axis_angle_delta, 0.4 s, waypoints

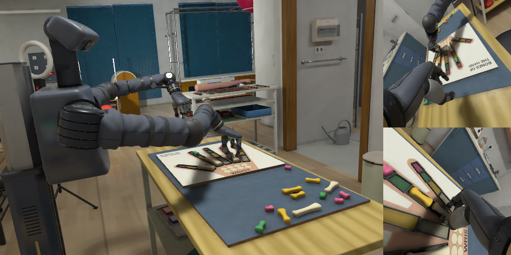R 641 86 40, -2 -19 -98, 99 -16 1, 4, tips 16 33 124, 16 59 125, 7 45 63, -11 43 56, -22 42 51. L 520 410 162, 0 0 -100, -24 97 0, 20, tips 15 -23 125, 15 -71 126, 7 -44 74, -10 -41 66, -21 -39 60. Base. Camera 86 -1029 463, 31 92 -23, 94 -34 -8

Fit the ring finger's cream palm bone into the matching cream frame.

right position: 0.0 0.0 0.1; rotation: 0.56 0.82 0.03 0.1; gripper: 0.6; thumb: 0.0 -0.1 0.0; index: 0.0 0.2 0.0; middle: 0.0 -0.1 0.0; ring: 0.1 -0.1 0.0; little: 0.0 0.0 0.0
left position: 0.0 0.0 0.0; gripper: 2.0; thumb: 0.0 0.0 0.0; index: -0.1 -0.1 0.0; middle: 0.0 0.0 0.0; ring: 0.0 -0.1 -0.1; little: 0.0 0.0 0.0
base: 0.0 0.0 0.0
